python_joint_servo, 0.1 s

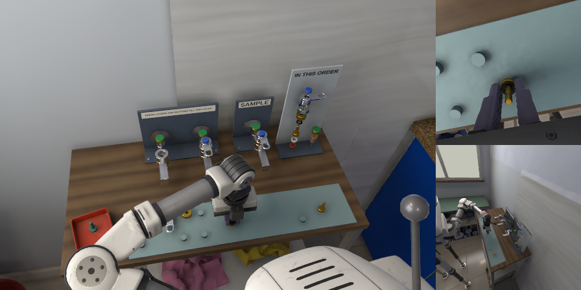R joints -61 108 73 134 65 89 114, 555 -64 25, 0 -1 -100, -16 -99 1, 18. Torso joints 622. Base. Camera 115 164 924, 60 -24 -76, -34 -94 3
arm.servo_j([-1.059, 1.888, 1.272, 2.335, 1.134, 1.550, 1.985])
arm.gripper.move(0.018)
torso.move(0.622)
base.move(0.000, 0.000, 0.000)

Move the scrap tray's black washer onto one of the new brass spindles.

arm.servo_j([-1.059, 1.887, 1.274, 2.336, 1.136, 1.548, 1.985])
arm.gripper.move(0.033)
